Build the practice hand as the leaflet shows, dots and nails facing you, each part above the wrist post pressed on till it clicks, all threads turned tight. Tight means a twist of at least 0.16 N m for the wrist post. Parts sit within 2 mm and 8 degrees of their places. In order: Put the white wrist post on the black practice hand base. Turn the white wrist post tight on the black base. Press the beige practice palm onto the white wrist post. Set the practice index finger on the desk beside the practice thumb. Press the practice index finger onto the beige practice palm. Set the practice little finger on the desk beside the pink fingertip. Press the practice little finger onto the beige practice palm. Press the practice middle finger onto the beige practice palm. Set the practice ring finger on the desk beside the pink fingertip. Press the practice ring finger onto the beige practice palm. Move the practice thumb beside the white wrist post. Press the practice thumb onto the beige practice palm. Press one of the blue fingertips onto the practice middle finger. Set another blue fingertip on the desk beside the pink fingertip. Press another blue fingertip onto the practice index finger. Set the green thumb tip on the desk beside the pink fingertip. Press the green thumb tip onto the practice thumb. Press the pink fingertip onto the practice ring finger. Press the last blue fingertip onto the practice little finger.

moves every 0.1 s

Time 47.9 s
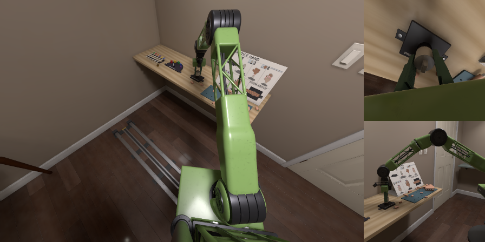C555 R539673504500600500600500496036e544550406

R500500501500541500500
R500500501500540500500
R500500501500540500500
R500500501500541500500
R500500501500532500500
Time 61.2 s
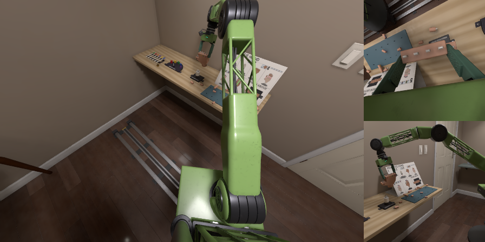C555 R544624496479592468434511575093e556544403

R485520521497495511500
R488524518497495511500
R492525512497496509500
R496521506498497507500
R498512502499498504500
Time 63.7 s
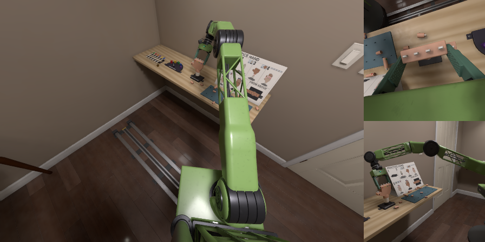C555 R539643505464585461427500568093e558570416

R500511500
R500513500
R499514500
R499517500
R500501501500500500500
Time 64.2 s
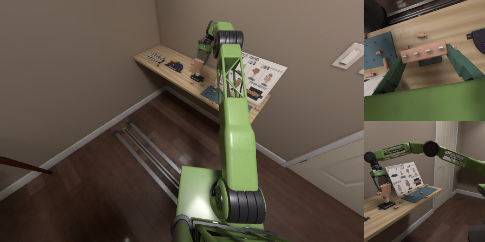C555 R539643505463585461427500569093e558571416

hold
hold
hold
hold
hold
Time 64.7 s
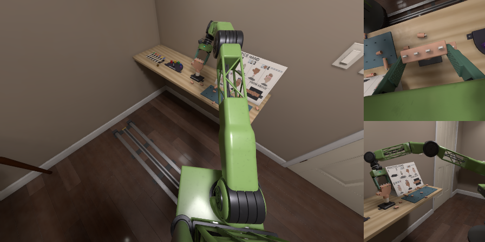C555 R539643505464584461427500568093e558570416

R500500500500500500500
hold
hold
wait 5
R500500500500500500511
hold
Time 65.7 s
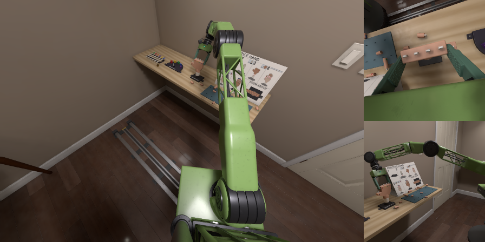C555 R539643505464585461427500569099e558570416

hold
hold
hold
R501496501
R504491503501500500500
R506484505
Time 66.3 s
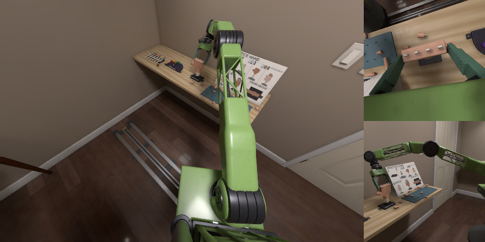C555 R540641505464585461427500568104e559570416

R507478507500501500500
R506477505498506499500
R505477502497512497500
R506477498497516497500
R508479495497517497466
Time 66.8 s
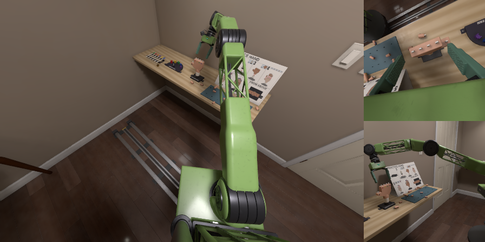C555 R543629507461585465439504579104e562567414

R512482492497518496500
R513485489497518496500
R515488487497518496500
R516492486497517496500
R517496486496517496500
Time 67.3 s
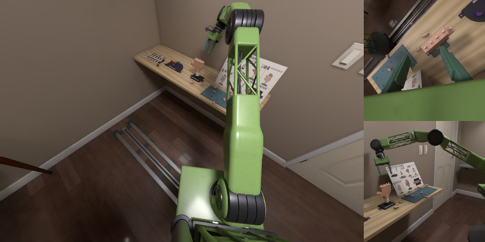C555 R549622502457586473466512593070e567548404

R517498485497518496500
R518500485497518496500
R518500484497517496500
R517504486496517496500
R517504485497518496500
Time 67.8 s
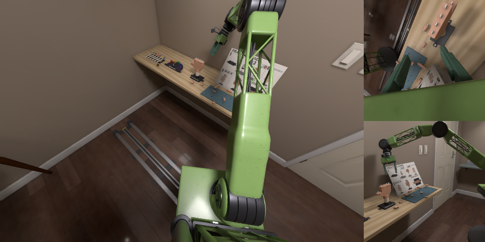C555 R560622493455588483503521598070e573533394

R518506485497518495500
R517506485497517495500
R516507486496517496500
R517507486496518496500
R517509486497518496500
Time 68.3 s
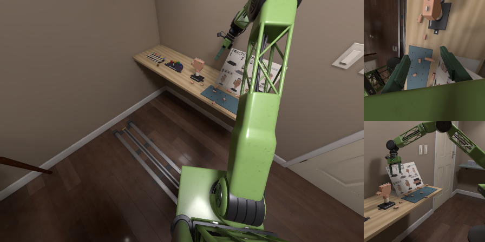C555 R569626485458590492537525589070e577523386

R516509486497517496500
R516509486497517496500
R516510486497517496500
R516510486496517496500
R516512486496518496500
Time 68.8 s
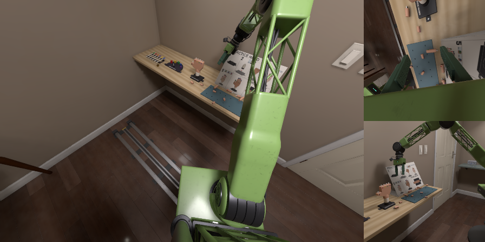C555 R578631477463593500566527571070e580516379

R515513487496518495500
R514511486497517495500
R514513487497517496500
R515513487497518496500
R515513488497518496500
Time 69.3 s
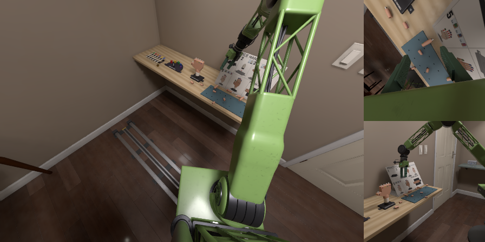C555 R586638470471596505587524543070e582512374

R515514488496517496500
R515515488496517496500
R513515488497518496500
R512515488497518496500
R513516489496517496500
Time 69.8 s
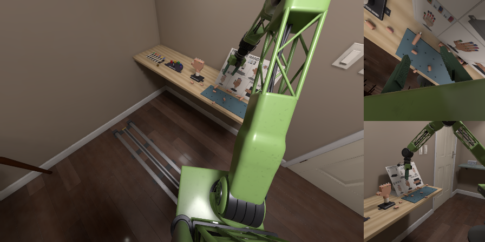C555 R593646463480598507598519510070e584511373

R513518490496517496500
R512517490497518495500
R511518490497518495500
R510518491497517496500
R510520491496517496500
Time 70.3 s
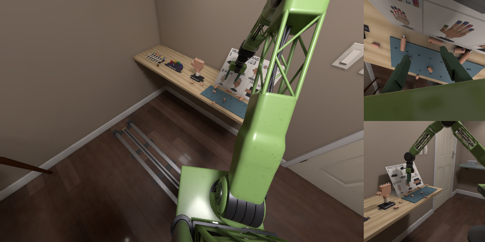C555 R600656458490599506596512476070e585512374

R509520492496518496500
R508522493497518496500
R507522494497517496500
R505521496497516496500
R504520497497515496500
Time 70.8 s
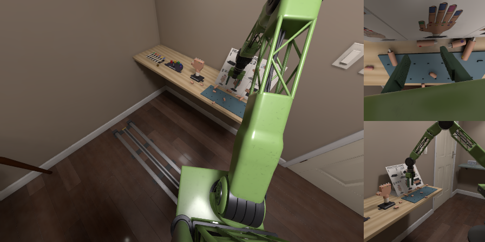C555 R604668454498600502584503445070e586518379

R502516498497512497500
R501511499498509498500
hold
R500502500
hold
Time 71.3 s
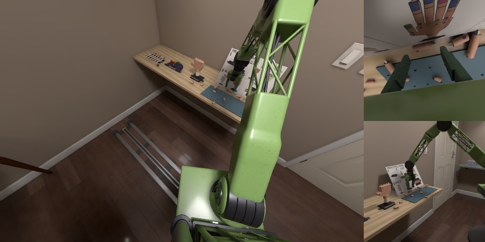C555 R604673454501600499575498434070e585521382

R500501500500501500500
hold
R500500500500500500500
R500501500
R501509500
R502518500
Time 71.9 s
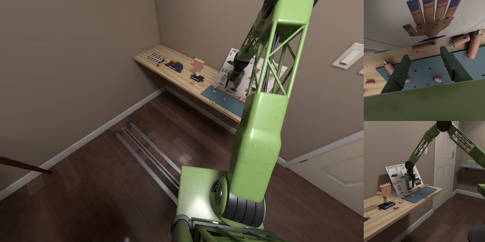C555 R605674454501600499575498434070e586522383

R502520500500501499500
R501516499
R500510499500500500500
R500507500
hold
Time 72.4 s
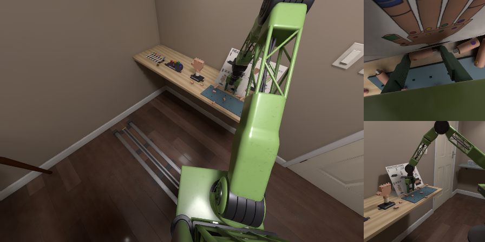C555 R605682453502600499574498433070e587527387

R500501500
R500500500500500500460
R500500500500500500460
R500500500500500500460
R500500500500500500460
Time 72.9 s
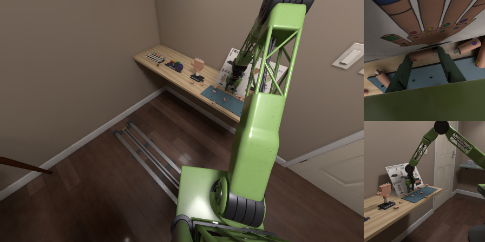C555 R605682453502600499574498433059e587527387

R500500500500500500490
R500500500500500500490
R500500500500500500490
hold
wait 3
R500493500
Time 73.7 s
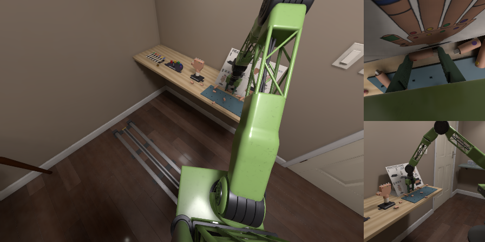C555 R605682453502600498574498433058e587527387

R500485500
R499477500501500500500
R496472501502499499500
R484467502503497499500
R470467503503496499500
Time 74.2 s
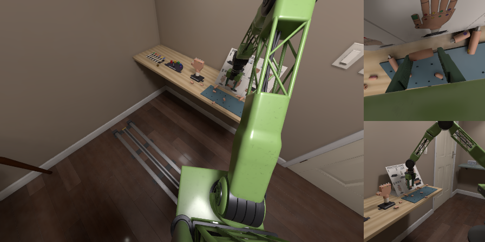C555 R600668454503600502576499435058e583518380

R460475504502495500500
R454484505501494500500
R451491506501493500500
R450495506500493500500
R450498506500493500500
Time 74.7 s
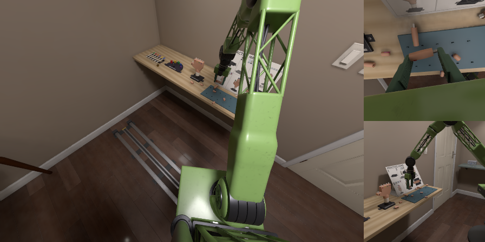C555 R575661457503600504583500445058e567512377

R449500506500492500500
R449501506500490501500
R449503506500489501500
R450506506500488501500
R450510505500487501500
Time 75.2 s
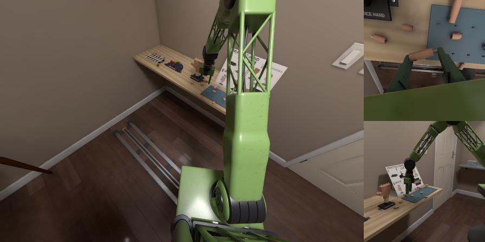C555 R547663460502600505593500463058e550513379

R453516505499487501500
R456521505499488501500
R467529504498492501500
R480536502497496500500
R491533501497498500500
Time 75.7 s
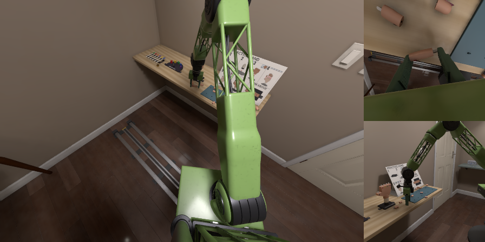C555 R529678462501600500598500478058e538524388

R497524500
R500512500
hold
hold
hold
hold
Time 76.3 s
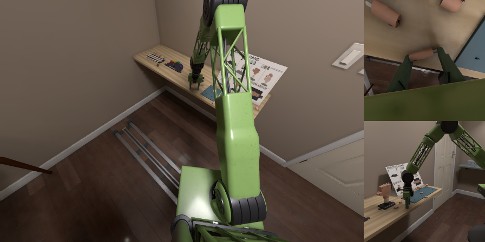C555 R529682462500600500598500478058e537528391

R500500500500500500510
R500500500500500500508
hold
hold
R500496500
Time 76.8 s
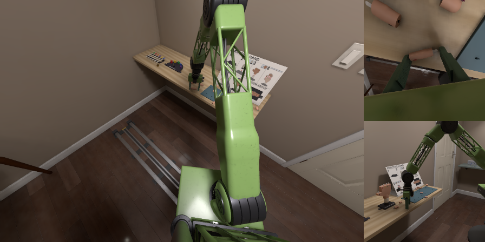C555 R529682462500600500598500478066e537528391

R500489500
R500485500500502501500
R500485500500505502500
R500489500499509503500
R500493500499514505500
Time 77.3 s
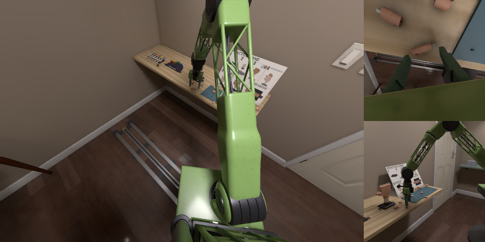C555 R529676462498600500596502471066e538524388

R500496500499517507500
R500496500498517507500
R499496500498517507500
R499496501498517507500
R500495500498517507500
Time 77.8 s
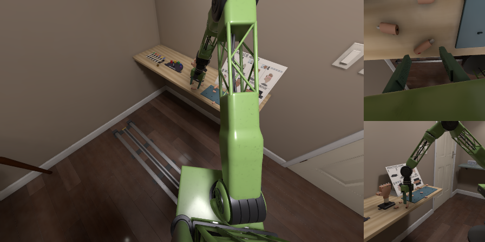C555 R529673462484599500578513439066e543523388

R500496500497517506500
R500496500497517506500
R501496501497517507500
R502496501497517507500
R501497501497516507500
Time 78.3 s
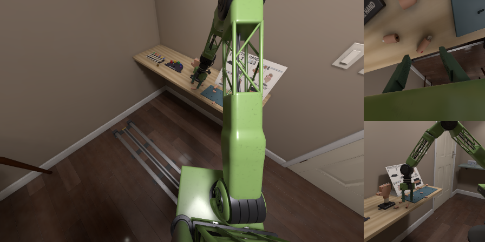C555 R529671463472596501553517417066e548522387

R501497501497516507500
R502497501496517507500
R503499501496517507500
R502501501496516508500
R502502501495516508500
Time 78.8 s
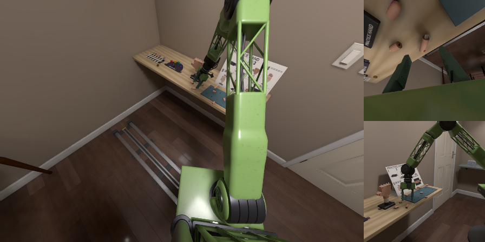C555 R530670463460591505522515404066e554522387

R501502501495516507500
R500503501495516507500
R500503500495516507500
R500504500494516507464
R499503500494515507500
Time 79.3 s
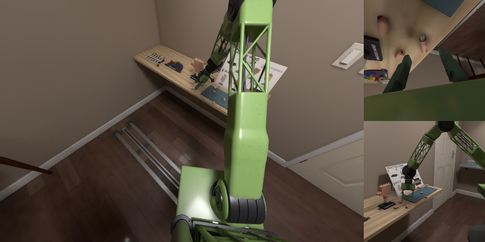C555 R530672463451586510490505401060e558524389

R499503501496512506500
R499502501497509504500
R499501500498506503500
hold
hold
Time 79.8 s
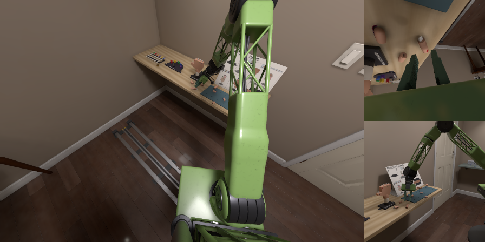C555 R530673464447584512478500402030e560525390

hold
hold
R497510501
R493519502499499499500
R493522502
R494516501
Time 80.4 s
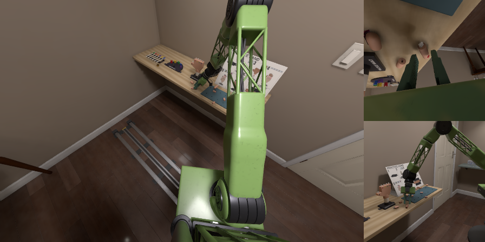C555 R527679464447584511479500402030e558530393

R496511501
R497507501
hold
hold
R500500500500500500470
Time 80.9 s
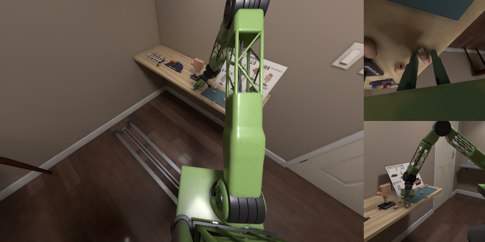C555 R526682464447584511479500402030e557532395

hold
hold
hold
hold
hold
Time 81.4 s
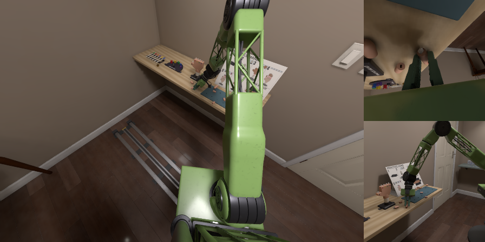C555 R526683465447584511479500402017e557532395

hold
hold
R500494500
R500487499
R501479499500499497500
R501475500500499494500
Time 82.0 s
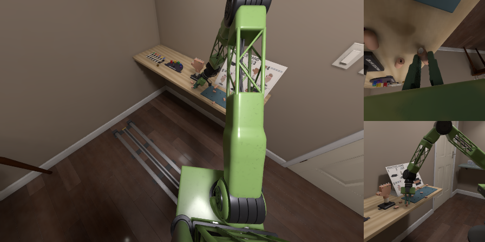C555 R526677464449585511479500402017e557528392

R501469499499499489500
R503464498498499485500
R505461497498499483500
R508461496498498482500
R511462497498498482500
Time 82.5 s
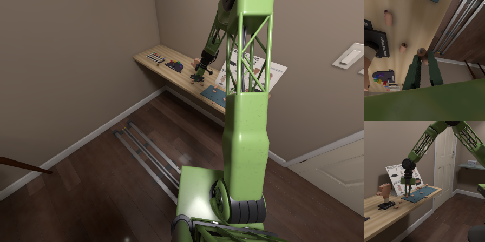C555 R529658463472596508482503402017e549513379

R513462500498498482500
R515463504498498482500
R516463507498499482500
R517465512498499482500
R518467515498499482500
